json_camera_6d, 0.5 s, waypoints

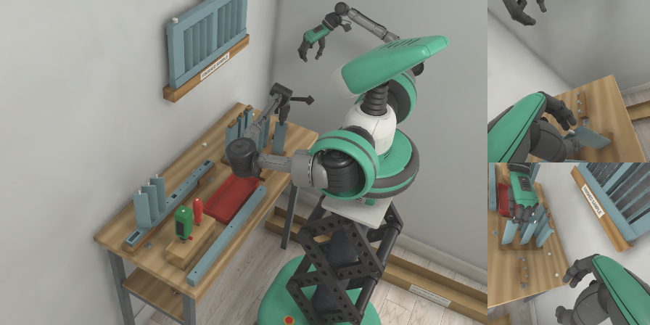R 278 -433 1934, -6 73 68, -96 14 -24, 37, tips 14 21 124, 24 73 125, 6 74 126, -10 40 66, -22 39 60. L 149 -164 1819, -6 73 68, -16 66 -73, 17, tips 15 -31 124, 24 -63 125, 7 -63 125, -10 -40 67, -22 -39 60. Base. Camera 1291, 6 -73 -68
{"right": {"position": [0.278, -0.433, 1.934], "rotation": [0.269, 0.667, -0.695, -0.961, 0.142, -0.236], "gripper": 0.037, "thumb": [0.014, 0.021, 0.124], "index": [0.024, 0.073, 0.125], "middle": [0.006, 0.074, 0.126], "ring": [-0.010, 0.040, 0.066], "little": [-0.022, 0.039, 0.060]}, "left": {"position": [0.149, -0.164, 1.819], "rotation": [0.985, 0.155, -0.079, -0.163, 0.663, -0.730], "gripper": 0.017, "thumb": [0.015, -0.031, 0.124], "index": [0.024, -0.063, 0.125], "middle": [0.007, -0.063, 0.125], "ring": [-0.010, -0.040, 0.067], "little": [-0.022, -0.039, 0.060]}, "base": [0.000, 0.000, 0.000]}

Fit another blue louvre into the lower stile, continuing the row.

{"right": {"position": [0.278, -0.433, 1.934], "rotation": [0.269, 0.667, -0.695, -0.961, 0.142, -0.236], "gripper": 0.038, "thumb": [0.014, 0.021, 0.124], "index": [0.024, 0.073, 0.125], "middle": [0.006, 0.074, 0.126], "ring": [-0.010, 0.040, 0.066], "little": [-0.021, 0.039, 0.060]}, "left": {"position": [0.148, -0.151, 1.829], "rotation": [0.985, 0.155, -0.079, -0.163, 0.663, -0.730], "gripper": 0.016, "thumb": [0.015, -0.031, 0.124], "index": [0.024, -0.063, 0.125], "middle": [0.006, -0.063, 0.125], "ring": [-0.010, -0.040, 0.067], "little": [-0.021, -0.039, 0.060]}, "base": [0.000, 0.000, 0.000]}
